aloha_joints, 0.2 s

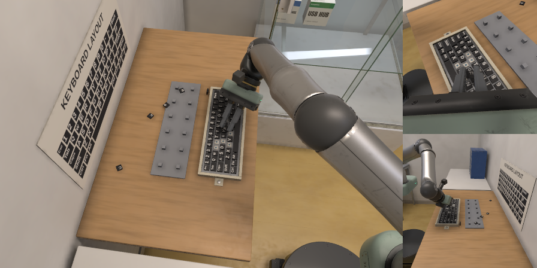R joints 28 65 -44 73 74 101 32, 505 -353 900, 32 67 -67, 91 -42 0, 15. Torso joints 520. Base. Camera 514 108 1652, 7 -49 -87, -99 -13 -1
[0.491, 1.137, -0.771, 1.270, 1.288, 1.757, 0.557, 0.13, 0.520, 0.000, 0.000, 0.000]

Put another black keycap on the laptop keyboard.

[0.518, 1.147, -0.688, 1.183, 1.160, 1.781, 0.508, 0.00, 0.521, 0.000, 0.000, 0.000]
